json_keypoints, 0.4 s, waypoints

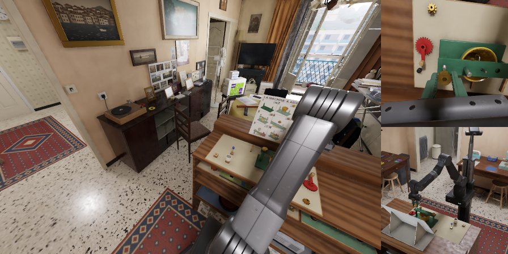R 645 -186 163, 0 0 -100, -20 98 0, 27. Base. Camera -95 49 687, 68 47 -57, 57 -82 0
{"arm": {"points": [644.9, -185.6, 283.4, 650.0, -208.7, 163.5, 640.4, -162.7, 163.4]}, "base": [0.0, 0.0, 0.000]}

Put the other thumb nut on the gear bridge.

{"arm": {"points": [636.8, -186.6, 279.4, 641.0, -205.2, 159.4, 633.3, -168.1, 159.4]}}
